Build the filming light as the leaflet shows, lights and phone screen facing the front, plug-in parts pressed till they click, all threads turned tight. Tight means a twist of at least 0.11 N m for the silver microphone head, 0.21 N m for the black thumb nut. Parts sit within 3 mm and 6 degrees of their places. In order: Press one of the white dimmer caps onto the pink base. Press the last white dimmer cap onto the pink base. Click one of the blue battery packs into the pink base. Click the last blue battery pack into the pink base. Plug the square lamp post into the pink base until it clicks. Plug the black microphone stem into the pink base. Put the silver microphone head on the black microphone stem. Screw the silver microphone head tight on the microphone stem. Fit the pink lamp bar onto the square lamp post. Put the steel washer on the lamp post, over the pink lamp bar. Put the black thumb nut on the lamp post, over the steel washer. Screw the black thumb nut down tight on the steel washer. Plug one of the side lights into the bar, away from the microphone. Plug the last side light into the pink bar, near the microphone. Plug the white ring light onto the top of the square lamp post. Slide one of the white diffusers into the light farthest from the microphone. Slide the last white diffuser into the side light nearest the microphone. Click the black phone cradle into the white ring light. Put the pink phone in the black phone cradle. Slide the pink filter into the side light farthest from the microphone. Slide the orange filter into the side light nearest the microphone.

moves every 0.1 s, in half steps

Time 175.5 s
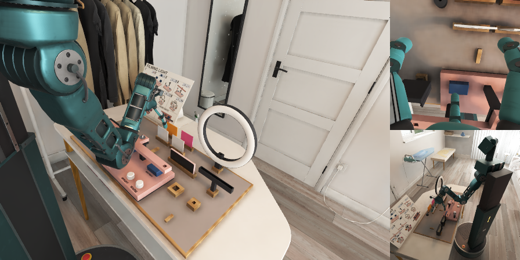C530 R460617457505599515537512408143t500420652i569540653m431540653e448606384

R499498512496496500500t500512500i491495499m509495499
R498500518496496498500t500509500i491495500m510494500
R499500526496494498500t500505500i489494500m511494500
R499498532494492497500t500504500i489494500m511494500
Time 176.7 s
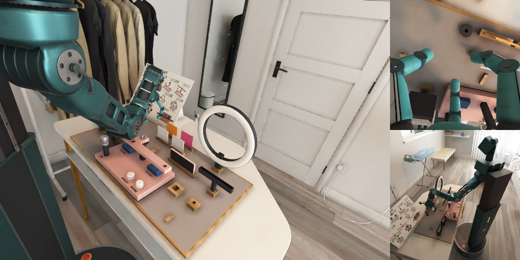C530 R459621480506600504558500419062t500453653i531518653m470518652e451592405

R511526533498490502500t500512500i491495500m505497500
R515530528498490502500t500512500i496497500m504498500
R520532522498492502500t500512500i497498500m503498500
R522534518498494502500t500503499i495497498m505497498
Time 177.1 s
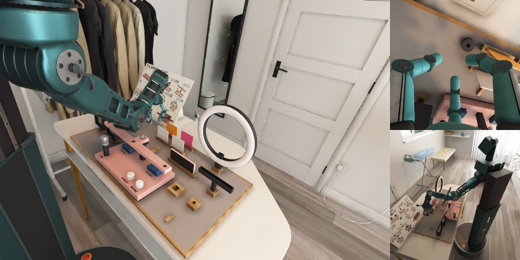C530 R463628486505600502564498423043t500468653i524514652m475514652e454586409

R527534513498494504500t500511496i483490493m518490493
R527532509498494504500t500504500i500500501m500500501
R526530503t500509498i493496497m507496497
R524526500500498504500t500499502i508505503m492505503
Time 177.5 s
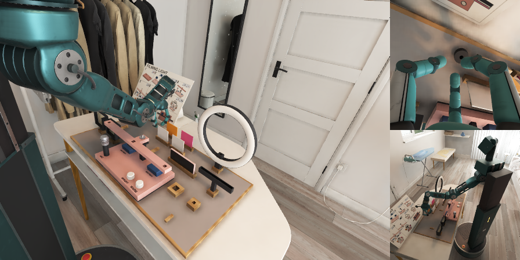C530 R468635487502600500566498425025t500476651i516509650m483510650e458582412

R520520498
R516512498500500502500
R510510497500500502500
R506506497
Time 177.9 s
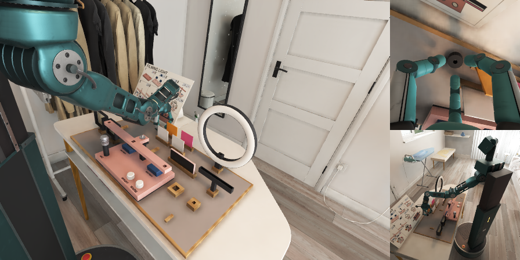C530 R471638487500600499567500425037t500473652i523513652m477514652e460581412

hold
hold
R500500500
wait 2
R500502500
R500508500
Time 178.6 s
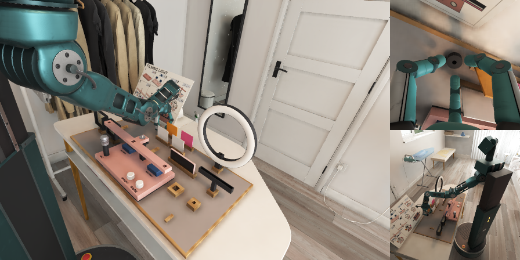C530 R472638487500600499567500425037t500473652i523513652m476514652e460581412

R500516500502500500500
R500520500t500503500i498499500m502499500
R500518500t500505500i496498500m504498500
R500512500t500505500
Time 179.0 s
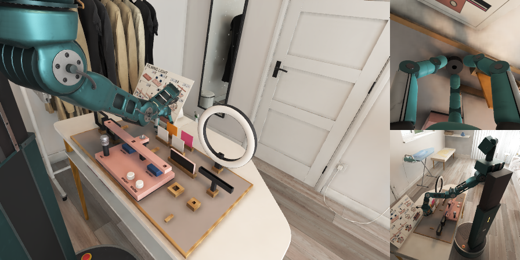C530 R472642487500600500567500425031t500477652i521512652m479512652e460581412

Rt500505500i496498500m504498500
Rt500505500i496498500m504498500
R500500500t500505500i496498500m504498500
Rt500503499i497498499m503498499
Rt500507496i491495495m509495495
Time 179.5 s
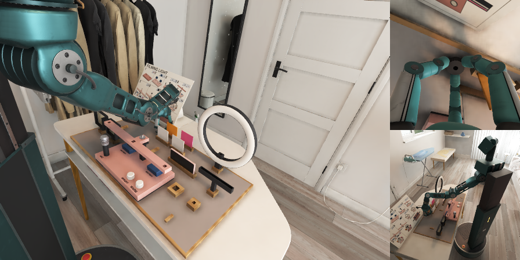C530 R472642487500600500567500425025t500480653i518511653m481511653e460581412

Rt500512494i485491492m515491492
Rt500513493i484491491m516491491
Rt500512494
R500498500
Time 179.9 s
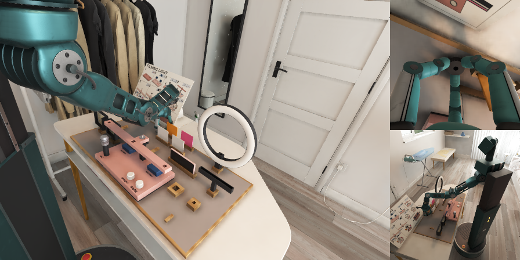C530 R472643487500600500567500425023t500481652i518510652m482510652e460581412

R500486500
R498472504
R485464515498498496500
R471460529497494490500
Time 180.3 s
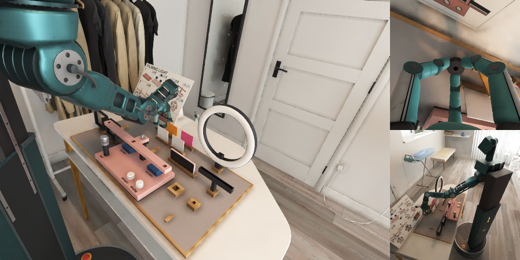C530 R470636489502600500567498426023t500481652i518510652m482510652e460580413

R462468534493486485500
R465478531492480481500
R487488511492478481500
R511496489489476485500
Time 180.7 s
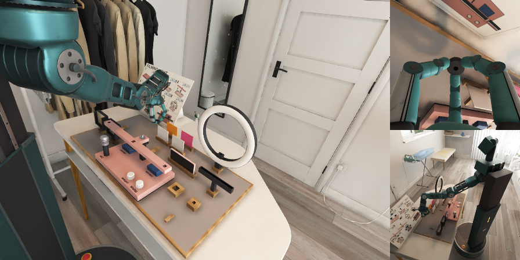C530 R465633493516599495576484437023t500481652i518510652m482510652e454571421

R524500478491482491500
R524500480492488495500
R515502485
R504500496
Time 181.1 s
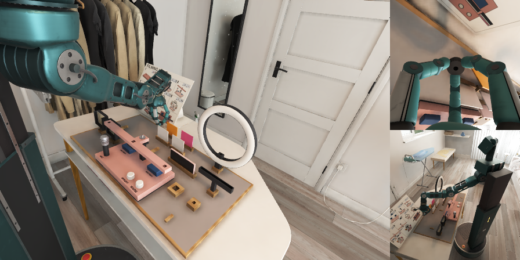C530 R469633490520598492581479444023t500481652i518510652m482510652e456570421

hold
hold
hold
R500492500e500494500
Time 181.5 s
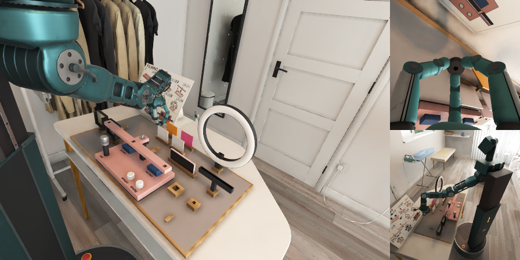C530 R469633490519598492580479444023t500481652i518510652m482510652e456570421

R500482500e500482500
R500470500e500470498
R498458498m515492493e500464498
R498450498e500460498
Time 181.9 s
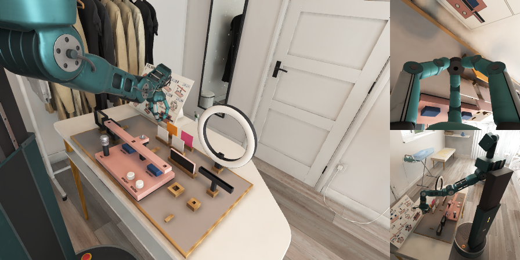C530 R469625490519598492581479444023t500481652i518510652m482510652e456564421

R500452500e500458500
R500456500e500460500
R500460500e500462500
R500462500e500462500
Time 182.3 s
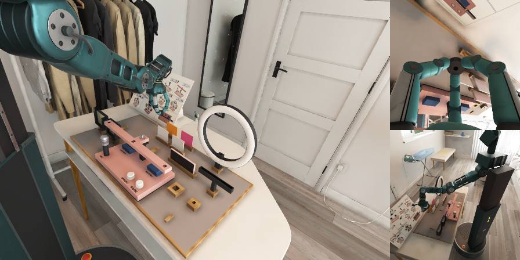C530 R469615490519598492580479444023t500481652i518510652m482510652e455555421

R500464500e500462500
R500462500e500462500
R500462500e500462500
R500462500e500462498
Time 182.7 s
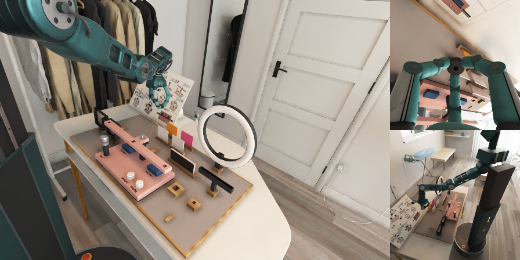C530 R469607490519598492580479444023t500481652i518510652m482510652e456547421

R500462498e500462498
R500460498t500511495i484490491m515493492e500460498
R500458500m515493492e500458500
R500460500m515493492e500460500
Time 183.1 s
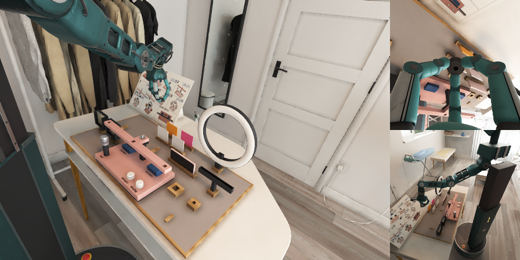C530 R469598490519598492580479444023t500481652i518510652m482510652e456538421

R500462500m515493492e500462500
R500470500m515493493e500462500
R500480500m515493493e500466500
Rm515493493e500482500
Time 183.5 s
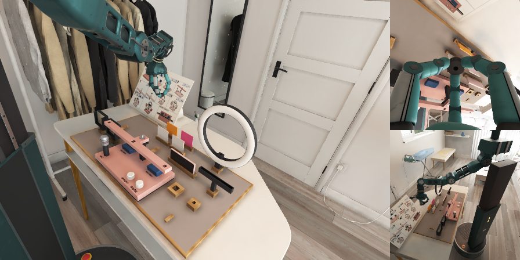C530 R469592490519598492580479444023t500481652i518510652m482510652e456530421

Rm515493492
Rm515493492
Rm515493492
Rm515493493
Rm515493493
